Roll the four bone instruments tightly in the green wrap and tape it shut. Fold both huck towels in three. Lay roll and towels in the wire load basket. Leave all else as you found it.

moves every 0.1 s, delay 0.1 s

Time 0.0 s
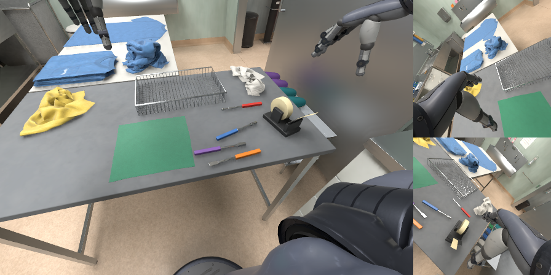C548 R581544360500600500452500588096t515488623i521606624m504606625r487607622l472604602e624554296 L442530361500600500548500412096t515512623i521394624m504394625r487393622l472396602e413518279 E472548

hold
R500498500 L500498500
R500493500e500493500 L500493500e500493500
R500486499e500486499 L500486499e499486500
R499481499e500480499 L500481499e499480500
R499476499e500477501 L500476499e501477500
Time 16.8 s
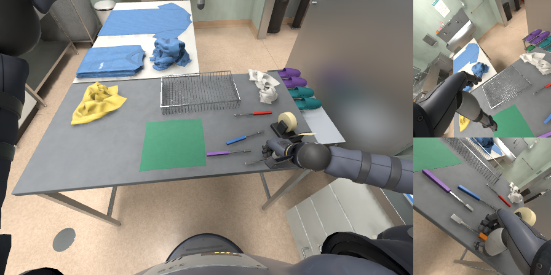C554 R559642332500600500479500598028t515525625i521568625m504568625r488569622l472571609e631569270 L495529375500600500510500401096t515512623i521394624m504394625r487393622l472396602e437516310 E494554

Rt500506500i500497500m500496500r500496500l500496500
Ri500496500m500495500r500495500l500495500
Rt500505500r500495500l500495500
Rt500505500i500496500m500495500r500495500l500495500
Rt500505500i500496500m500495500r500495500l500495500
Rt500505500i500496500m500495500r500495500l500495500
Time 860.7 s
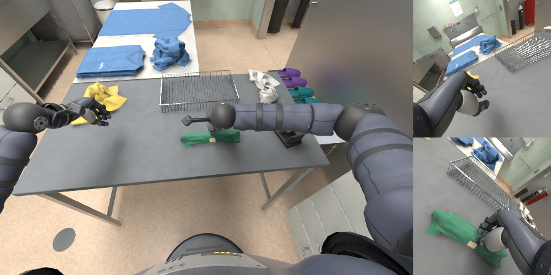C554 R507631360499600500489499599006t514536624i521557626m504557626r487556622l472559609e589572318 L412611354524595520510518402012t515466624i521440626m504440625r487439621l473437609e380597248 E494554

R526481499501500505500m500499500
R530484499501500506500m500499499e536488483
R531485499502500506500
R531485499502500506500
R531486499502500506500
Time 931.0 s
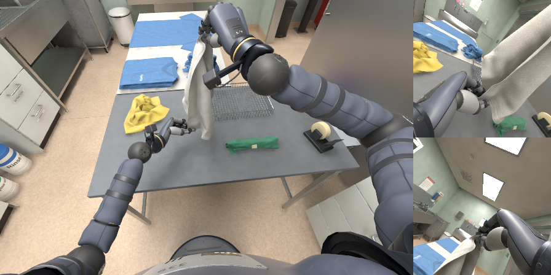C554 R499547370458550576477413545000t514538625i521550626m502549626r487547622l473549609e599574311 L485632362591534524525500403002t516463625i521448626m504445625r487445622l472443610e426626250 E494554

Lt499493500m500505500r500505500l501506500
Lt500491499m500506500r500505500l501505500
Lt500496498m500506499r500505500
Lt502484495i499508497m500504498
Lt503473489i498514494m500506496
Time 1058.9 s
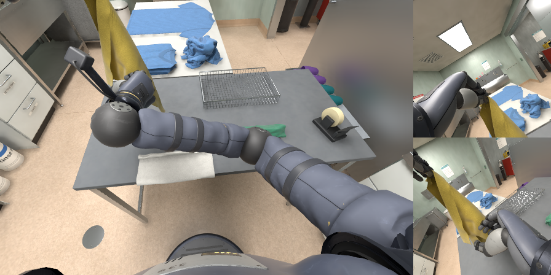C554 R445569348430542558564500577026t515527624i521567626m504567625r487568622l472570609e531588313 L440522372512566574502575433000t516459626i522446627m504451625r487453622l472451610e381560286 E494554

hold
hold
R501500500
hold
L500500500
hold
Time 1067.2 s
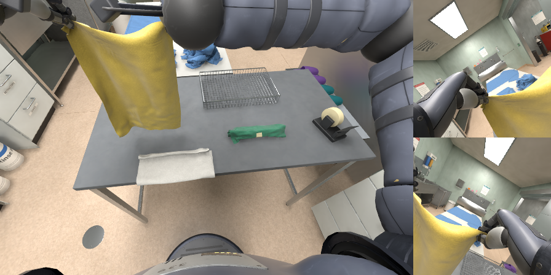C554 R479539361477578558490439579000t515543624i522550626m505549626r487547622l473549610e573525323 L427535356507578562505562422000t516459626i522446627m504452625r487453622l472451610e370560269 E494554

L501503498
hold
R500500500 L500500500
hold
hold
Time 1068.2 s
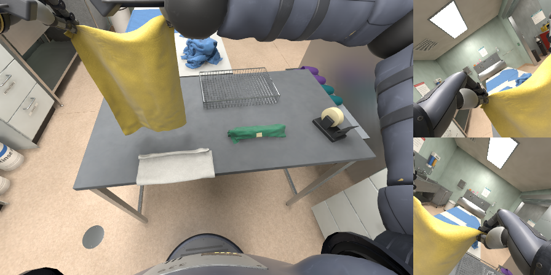C554 R480537362479578559487438578000t515543624i522550626m505549626r487547622l473549610e574524323 L428537356507578562505562421000t516459626i522446627m504452625r487453622l472451610e370560269 E494554

hold
hold
hold
hold
hold
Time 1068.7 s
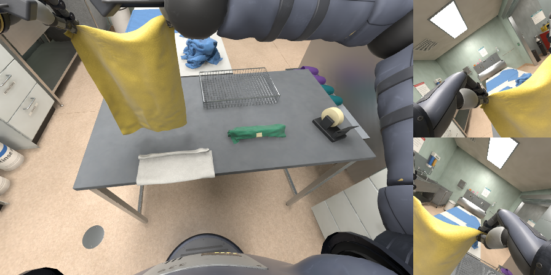C554 R480537362479578559487438578000t515543624i522550626m505549626r487547622l473549610e574524323 L428537356507578562505562421000t516459626i522446627m504452625r487453622l472451610e370560269 E494554

hold
hold
hold
hold
hold
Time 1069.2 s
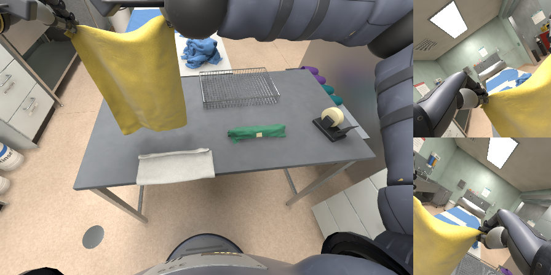C554 R480537362479578559487438578000t515543624i522550626m505549626r487547622l473549610e574524323 L428537356507578562505562421000t516459626i522446627m504452625r487453622l472451610e370560269 E494554

hold
hold
hold
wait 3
L500500499
R501503495 L500503494499500500500
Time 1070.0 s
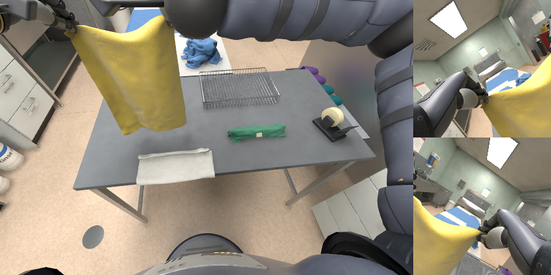C554 R480537362479578559487438578000t515543624i522550626m505549626r487547622l473549610e574524323 L428537355507578562505562421000t516459626i522446627m504452625r487453622l472451610e370560268 E494554

R503506489499500499500 L500506489
R504509484498500499500 L499509483498499500500
R504511481498500499500e503500500 L499511480497500500500
R504515485e502502500 L499515484
R503518492499500500500e502506501 L499518492499500501500
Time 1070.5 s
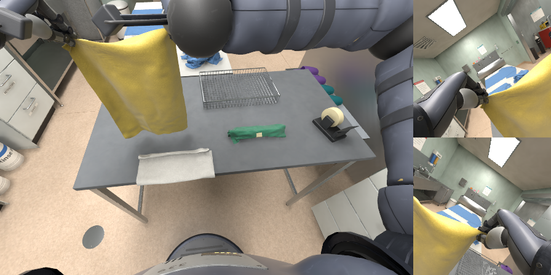C554 R482541355480580557486440579000t515543624i522550626m505549626r487547622l473549610e574525323 L427541348507580560505559420000t516459626i522446627m504452625r487453622l472451610e367560263 E494554

R500519504e502508502 L499518504
R499516515e501509502 L499516515500500500500
R498513522501500499500 L498513521
R498510523 L497511523501500500500
R498508523502499500500 L497509523502500500500
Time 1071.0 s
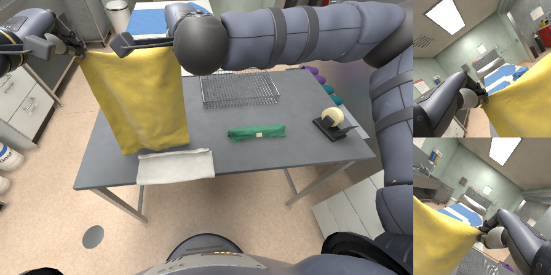C554 R481550361481580557486440579000t515543624i522550626m505549626r487547622l473549610e575530324 L426550355506580560505559420000t516459626i522446627m504452625r487453622l472451610e367564261 E494554

R498509523 L498509522502500500500
R498511522501500501500 L498510522
R497513521e498507502 L498512522501500500500
R497514520501500500500 L497515521
R498515519 L497516519
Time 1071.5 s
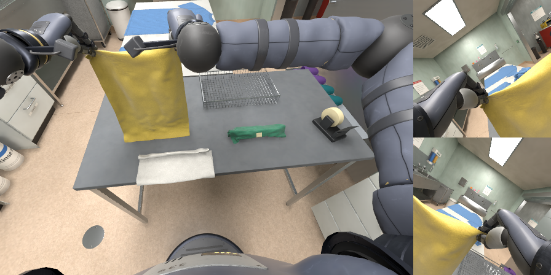C554 R480557373480579558486439578000t515543624i522550626m505549626r487547622l473549610e574535325 L425557367507579561505561421000t516459626i522446627m504452625r487453622l472451610e371569266 E494554

R498517518 L498517518
R498517518 L498517518
R499518518 L498517518
R498518518 L498518518e505507506
R498518518e496508501 L498518518e505507506
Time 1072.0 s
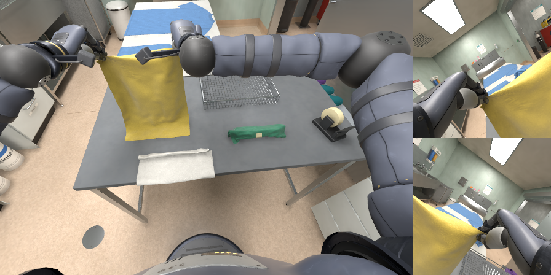C554 R479566383480579558486439578000t515543624i522550626m505549626r487547622l473549610e573542326 L423566377507579561505561421000t516459626i522446627m504452625r487453622l472451610e374574269 E494554

R498517518 L498517518e507508507
R498517518 L498517518e508508508
R498518518 L498518518e507507507
R499517518 L498518517
R498517517 L498517517
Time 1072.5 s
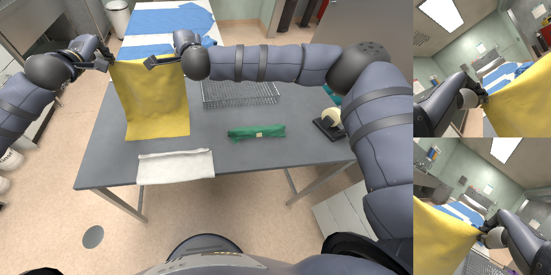C554 R478576394480579558486439578000t515543624i522550626m505549626r487547622l473549610e570547327 L422576387507579561505561421000t516459626i522446627m504452625r487453622l472451610e378578273 E494554

R498517517 L498517517
R498518517 L498518518
R498518518501500500500 L498519518501500500500
R498519518 L498519518
R499518518501500500500e492508500 L498518517501499500500
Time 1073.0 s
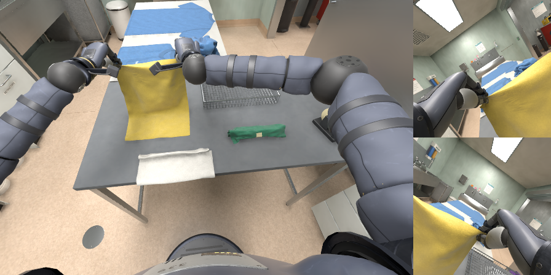C554 R476586403480578559486438577000t515543624i522550626m505549626r487547622l473549610e565553328 L421586397507578562505562421000t516459626i522446627m504452625r487453622l472451610e383582278 E494554

R498518517 L498517517
R498517517501500501500 L498517517501500500500
R498518516 L498517517
R499518517501500500500 L498518517501500501500
R498517517502500500500 L499518517502500501500
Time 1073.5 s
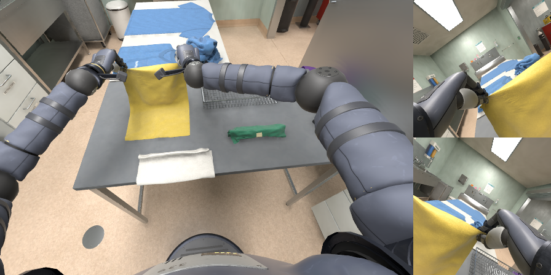C554 R475596413479577560487437577000t515543624i522550626m505549626r487547622l473549610e559559328 L420596406506578563505563422000t516459626i522446627m504452625r487453622l472451610e389586283 E494554

R499516516 L498516516
R499515514 L498514514
R499511511e490504498 L499511511
R499508507e490502500 L500508507
R500504504501500500500 L499504503
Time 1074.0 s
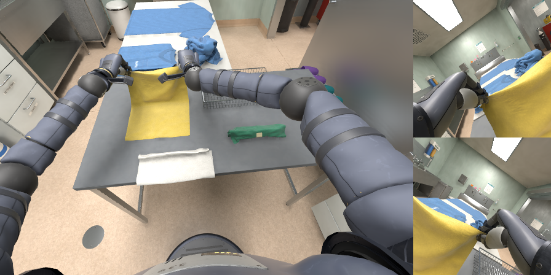C554 R475603420479577561487436576000t515543624i522550626m505549626r487547622l473549610e553563327 L419603413506577564504564423000t516459626i522446627m504452625r487453622l472451610e395587287 E494554

hold
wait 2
L500500500
hold
R500499500
hold
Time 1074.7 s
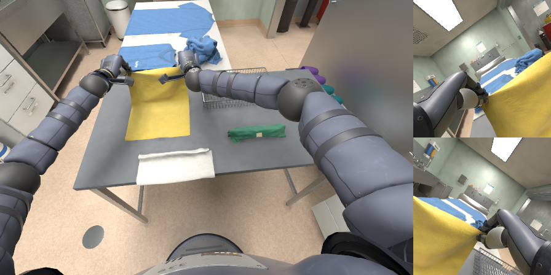C554 R475603420479576561487436576000t515543624i522550626m505549626r487547622l473549610e552564327 L419603414506577564505564423000t516459626i522446627m504452625r487453622l472451610e395588287 E494554

R500499500
R500499500
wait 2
R499503501 L500502502501500499500
R499506503501500500500 L500505504502500499500
R498509505502500501500 L500508506502500500500
R499510507502500501500 L499510507502500500500
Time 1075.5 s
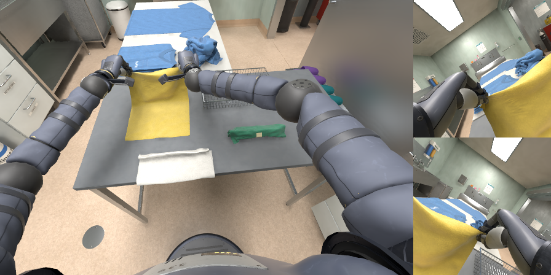C554 R474605421479576562487435575000t515543624i522550626m505549626r487547622l473549610e550566326 L419605415507576565505565424000t516459626i522446627m504452625r487453622l472451610e397589288 E494554

R498512507502500500500 L499511508502500500500
R499511508502500500500 L498511508502500500500
R498511508502500500500 L498510508502500500500
R499511508502500500500 L498511507502500500500
R498511506503500501500 L499511506502500500500
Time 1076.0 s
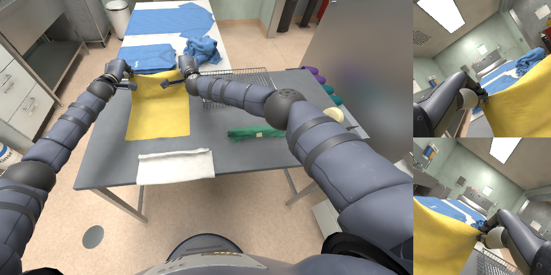C554 R473611426479573564488433573000t515543624i522550626m505549626r487547622l473549610e543571324 L418611419507573568505568427000t516459626i522446627m504452625r487453622l472451610e402591290 E494554

R499511504 L499511505502499500500
R499511501 L499510503502499501500
R500510498501500500500 L500511500
R501511495 L500510496501500500500
R501510492501500500500 L500510494
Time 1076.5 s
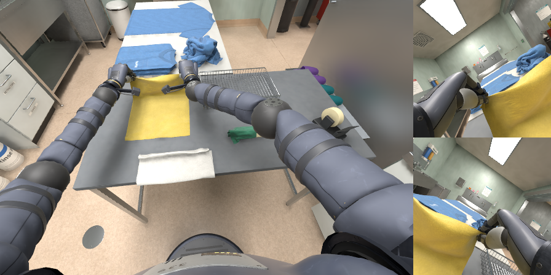C554 R473616427478572566488431571000t515543624i522550626m505549626r487547622l473549610e539574322 L418616421506571570505570428000t516459626i522446627m504452625r487453622l472451610e407594291 E494554

R501510491501500500500 L501510492501500500500
R501510490501500500500 L501510491
R501510490 L501511491
R501510490501500500500 L500510491501500500500
R501509490 L500509491
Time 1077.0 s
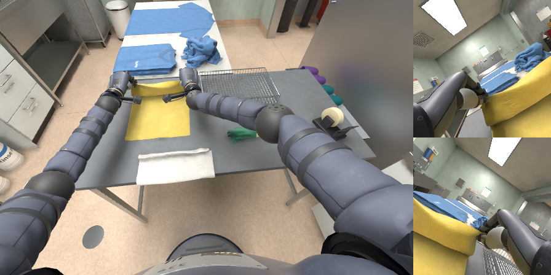C554 R473622422478571567488430570000t515543624i522550626m505549626r487547622l473549610e543579321 L418622417506570571505571429000t516459626i522446627m504452625r487453622l472451610e408601286 E494554

R501509490 L501510491
R501509489 L502509491
R501510489501499500500 L501509490
R501509489 L501509490501500500500
R501508489 L501509490
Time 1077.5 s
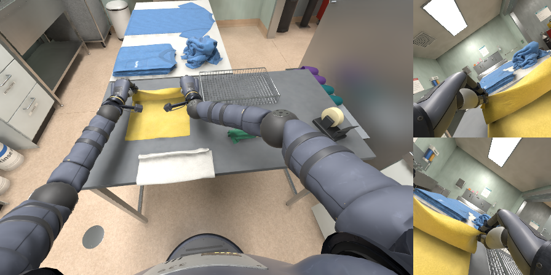C554 R474627417478570568488429569000t515543624i522550626m505549626r487547622l473549610e546582320 L418627412506570571505571430000t516459626i522446627m504452625r487453622l472451610e409605282 E494554

R501509489 L501509490
R501510489 L500510489
R501509490501500500500 L501509490
R501509490 L501509490501500500500
R501510489 L501510490
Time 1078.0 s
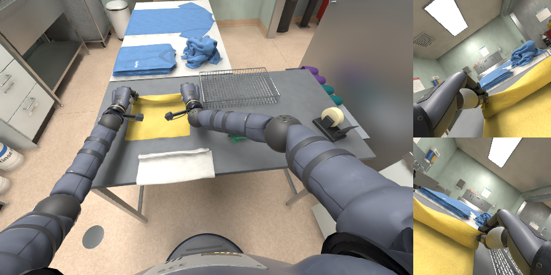C554 R474632411478569569488428568000t515543624i522550626m505549626r487547622l473549610e549586319 L418632406506569572505572431000t516459626i522446627m504452625r487453622l472451610e410611275 E494554

R501509489 L501510491
R501509490 L501509491
R501510491 L501509491
R500509491 L501509492
R500507492 L501508493
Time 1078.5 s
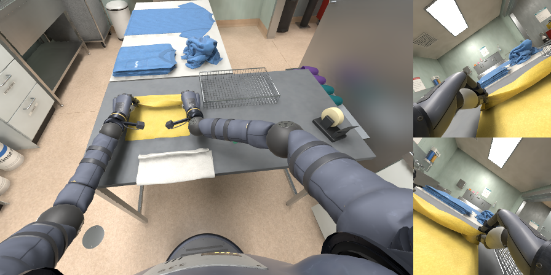C554 R475637406478569569488428568000t515543624i522550626m505549626r487547622l473549610e551589317 L419637402506569572505572431000t516459626i522446627m504452625r487453622l472451610e412614271 E494554

R501506493 L501506494
R501505495 L500504495
L500503497
hold
hold
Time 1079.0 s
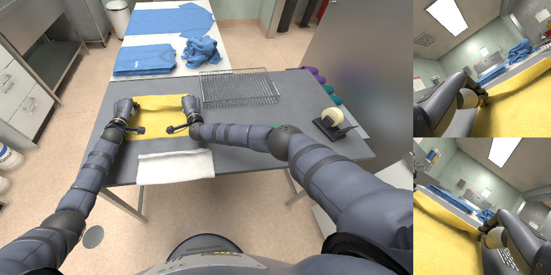C554 R475640403478569569488428568000t515543624i522550626m505549626r487547622l473549610e552591316 L419640399506569573505572431000t516459626i522446627m504452625r487453622l472451610e413616268 E494554

R500500500
L500499501
R499498502 L500497503500501500500
R499496506500501500500 L499496505499501500500
R499496508 L498497507
R498498507 L499498508
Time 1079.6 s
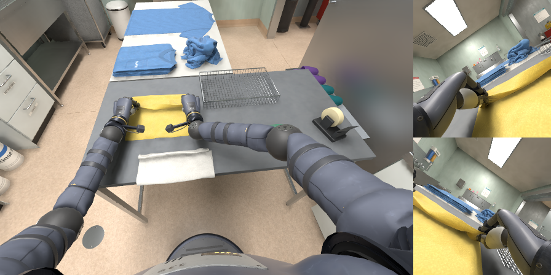C554 R474639405478569569488428569000t515543624i522550626m505549626r487547622l473549610e550590316 L419639401506569572505572430000t516459626i522446627m504452625r487453622l472451610e411614271 E494554

R500500506 L500500506
R500502505 L500502504
hold
L500500501
hold
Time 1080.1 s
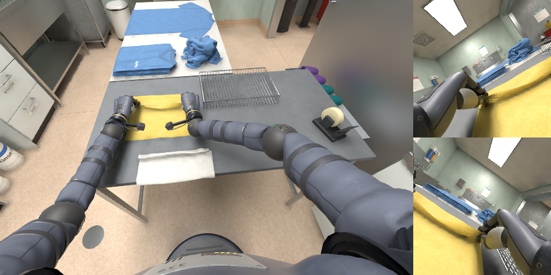C554 R474640407478569569489428569000t515543624i522550626m505549626r487547622l473549610e548590316 L419640403506569572505572430000t516459626i522446627m504452625r487453622l472451610e412613273 E494554

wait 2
R501500500t503530485m500491495 Lm501509495
R501500500501499501500t502521490i498489495m499496496r500504500l499504500 L500500499501500501500t502471488i498517493m501503497r500496500l500496500
R501499499t501503497i499501498m499506498r500508500l499507500 L500499498t500493496i499503498m500494500r500490500l500490500
R501499498t500490500i499511500m499511499r500511500l499513500 L501499497t499508498i499491500m500488500r500487501l500488500
R500498496t500487501i498514501m500512501 L501499496t499512498i499492498m500487500r501491500l500488500
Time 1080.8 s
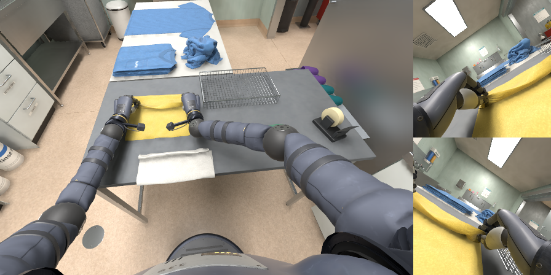C554 R474639406477569569489428568000t515542623i522554625m504555624r487554621l472556610e549590316 L419639402506569572504572431000t515459625i521444626m504446625r487445622l472443609e412614272 E494554

R500498494t500487502i498511500m500509501r500509500l500506499 L500499495t500513499i499491499m500489501r500492500l501493500
R501499492499500500500t500494501i499504500m500504501l501505500 L500499492499500500500t500507500i500496499m500496500l501496500
R502500490498500499500t500499500i500499499 L501499489498500500500t500501500i500499500
R502499487496500499500m500499500 L502499487496500500500t500499501i500501500m500501500l500499500
R502498485495500499500l500501500e513495503 L502498486495500499500m500501500
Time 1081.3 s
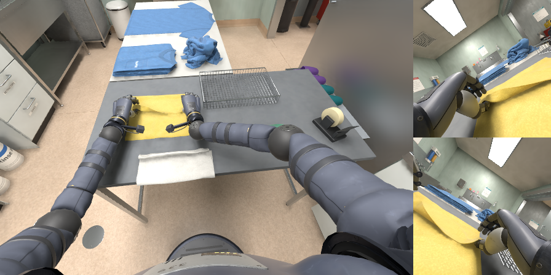C554 R475639401478571567488430570017t515531625i521563625m504563626r487563621l473565610e554591316 L419639397506571570504570429018t515469624i521437625m504437625r487437622l473435609e409615268 E494554

R502496484493500499500 L502496484493500499500i500501500
R502495484490500499500 L502494484490500499500e470485493
R502491485487500498500 L502491485487500499500
R502488487485500497500 L501488486485500499500
R501486488484500497500 L502486488483500499500
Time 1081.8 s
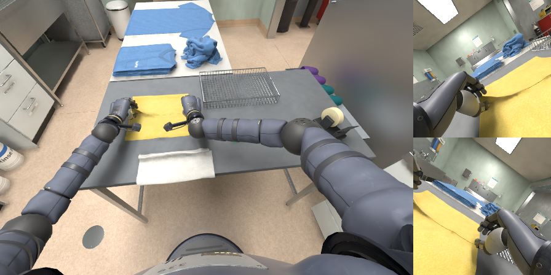C554 R476636393480583551486446583017t515531624i521563625m504562626r487563621l472565609e561585319 L420636389507583555505555416016t515469625i521438625m504437625r487437622l473435609e395606265 E494554

R501485491483500497500e505476511 L501486491483500499500
R500486494483500497500e501474511 L501486494483500499500
R501488496484500497500 L501488496484501499500
R500491497486499498500 L501490497486501499500
R500493499488500498500 L501493498488500499500
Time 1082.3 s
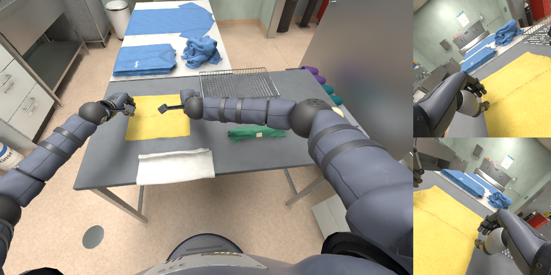C554 R477630388485596525484472595017t515531624i521563625m504562626r487563621l472565609e562574324 L421630384509596528506527404016t515469625i521438625m504437625r487437622l473435609e387593273 E494554

R500496499493500499500 L500496500493500500500
L500498500
R500501500
L500500500500500500500
R500500500
B501500500
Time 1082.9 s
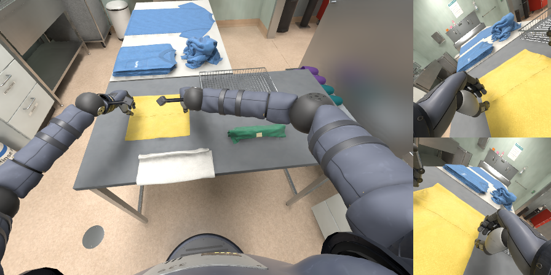C554 R477629388486597519483478596017t515531624i521563625m504562626r487563621l472565609e562572325 L421629384509597522506521402016t515469625i521438625m504437625r487437622l473435609e387591275 E494554

B509500500
B523500500
B537500500
B548500500
B553500500
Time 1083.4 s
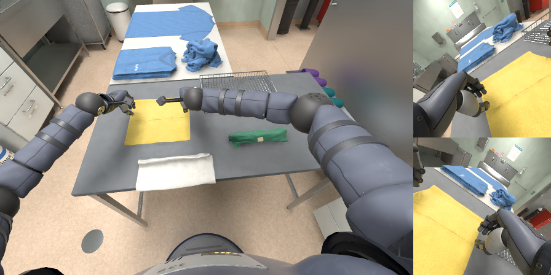C554 R476628388486597520483478596017t515531624i521563625m504562626r487563621l472565609e561572329 L421628384509597522506522403016t515469625i521438625m504437625r487437622l473435609e387591279 E494554

B551500500
B543500500
B531500500
B516500501
hold
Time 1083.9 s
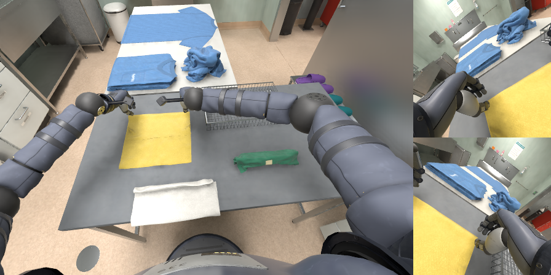C554 R477629388486597519483479596017t515531624i521563625m504562626r487563621l472565609e562572324 L421629383509597521506521402016t515469625i521438625m504437625r487437622l473435609e387591274 E494554

hold
hold
hold
hold
R500502502499500500500t500495500i500505500m500505500r500505500l500505500 L500502502498500500500t500505500i500495500m500495500r500495499l500495500
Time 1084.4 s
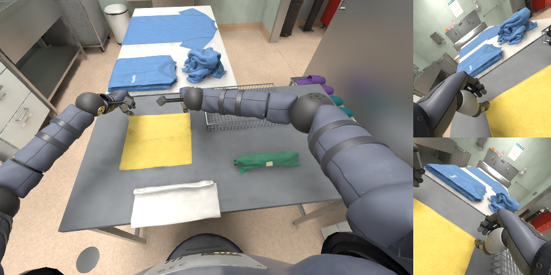C554 R477629388486597519483478596017t515531624i521563625m504562626r487563621l472565609e562572325 L421629384509597522506521402016t515469625i521438625m504437625r487437622l473435609e387591275 E494554

R500502501497501499500 L500502500497499500500
R499504501496501498500t500496500 L499503500496499500500r500496500
R499505503495501498500 L499505502495499500500
R499506504494502498500 L498507503494498501500
R499506504494502498500 L499507503494498501500
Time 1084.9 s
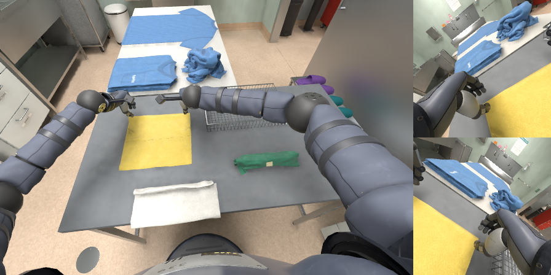C554 R476631389488598513485486598026t515526624i521568625m504567626r487568621l472570609e558572325 L420631384508599515508514401026t515474625i521433625m504433625r487432622l473430609e389591279 E494554

R499506503495502498500 L499506503495499500500
R500506503495502498500 L499505502495499500500
R499506503495501498500 L498506502494498501500
R500507503495501499500 L499507503494498500500
R500509503495501499500 L499510502495499500500
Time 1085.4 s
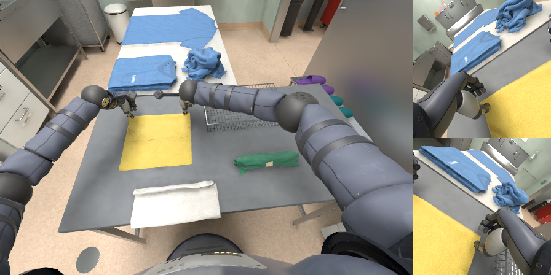C554 R476635390492600503487496599026t515526624i521568625m504567626r487568621l472570609e552572325 L420635386507600504511503401026t515474625i521433625m504432625r487432622l473430609e393590284 E494554

R500511502495501499500 L500511501495500500500
R499512501496501499500 L500512500496500500500
R500513500497500499500 L499512500497499500500
R500511500498500500500 L500511500498500500500
R500508500498500500500 L501507500498500500500
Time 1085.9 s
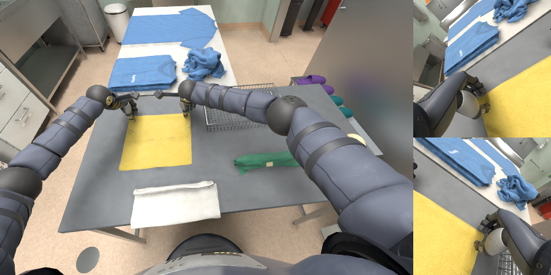C554 R476641391494600495488504599026t515526624i521568625m504567626r487568621l472570609e547574323 L419641386508600496512496401026t515474625i521433625m504432625r487432622l473430609e396590286 E494554

L500504500
hold
hold
hold
R500500499 L501499499
R501501498 L501500498501500500500
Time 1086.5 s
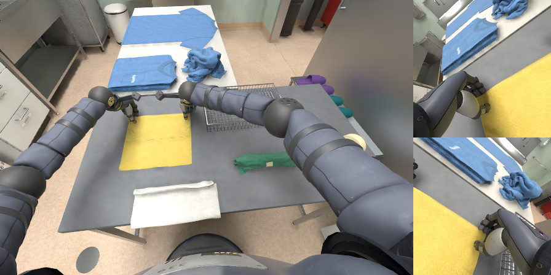C554 R476642391494600494489506599026t515526624i521568625m504567626r487568621l472570609e546575323 L419643386508600495512494401026t515474625i521433625m504432625r487432622l473430609e396590286 E494554

R501501498 L500501497
L500502498
R500501499 L500502500
R500502500 L501503500
R500502500 L501503500
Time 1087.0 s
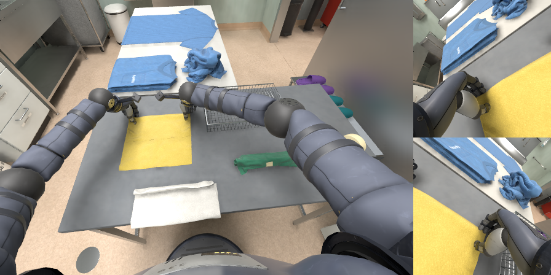C554 R476643390494600494489505599026t515526624i521568625m504567625r487568621l472570609e547575323 L419643385508600496512495401026t515474625i521433625m504433625r487432622l473430609e396591285 E494554

L501504500
Rm500501500
L500504499m500499501
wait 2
R499498501 Lt500499499m500498502
R499494502m500501501
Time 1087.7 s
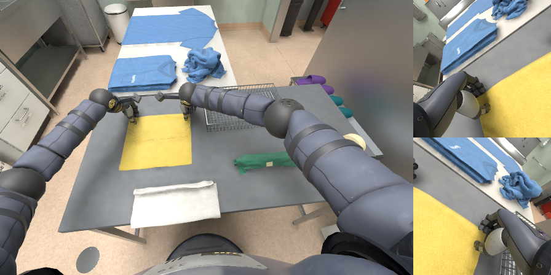C554 R476643390494600494489505599026t515526624i521568625m504567625r487568621l472570609e547575323 L419643385507600497512496401026t515474625i521433625m504433624r487432622l473430609e396591286 E494554

R499493504
R498495506
R498498507m500499500
R499502506 Lt500500501m500497502
R499505503
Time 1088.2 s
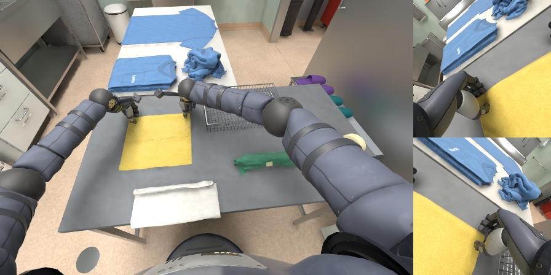C554 R475641393494600494489506599027t515526624i521568625m504568626r487568621l472570609e544574323 L419643385507600497512496401025t515473624i521433625m504434625r487432622l473430609e396591286 E494554

R500507501 Lm500496502
R500506500
R500505499
hold
R500502500500501500500 Lm500495502
